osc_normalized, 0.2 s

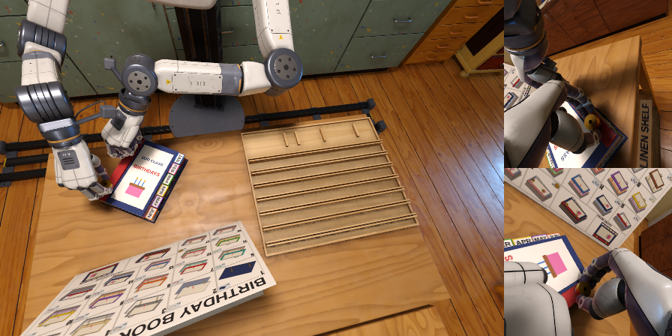R 655 -83 69, 0 0 -100, 95 32 0, 17, tips 15 30 124, 24 63 125, 6 60 124, -10 41 57, -22 41 52. L 538 -54 69, 0 -1 -100, -81 58 -1, 29, tips 15 -25 124, 24 -69 125, 6 -69 126, -10 -40 66, -22 -39 59. Base. Camera 815 269 656, -40 3 -92, -11 99 8

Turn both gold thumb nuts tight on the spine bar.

[0.000, 0.000, 0.000, 0.004, 0.000, -0.294, 0.97, 0.000, 0.000, 0.000, 0.000, 0.000, 0.000, 0.000, 0.000, 0.000, -0.006, 0.005, -0.001, -0.002, 0.007, -0.006, 0.002, 0.003, 0.004, -0.003, 0.007, 0.013, 0.39, 0.000, 0.000, 0.000, 0.000, 0.000, 0.000, 0.000, 0.000, 0.000, 0.000, 0.000, 0.000, 0.000, 0.000, 0.000, 0.000, 0.000, 0.000]
